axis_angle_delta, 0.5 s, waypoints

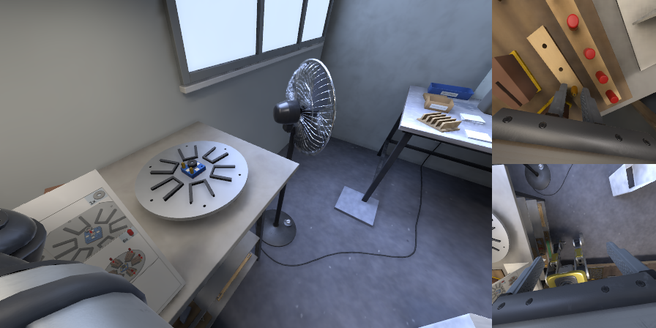R 375 -149 1286, 0 0 -100, 0 -100 0, 110. L -146 592 925, 0 0 -100, -82 -58 0, 25. Base. Head 28 41. Camera 115 40 1351, 67 36 -65, 47 -88 0

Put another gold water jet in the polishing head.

right position: 0.0 0.0 0.0
left position: 0.0 0.0 0.0; gripper: 0.0
base: 0.0 0.0 0.0
head: -0.1 0.0
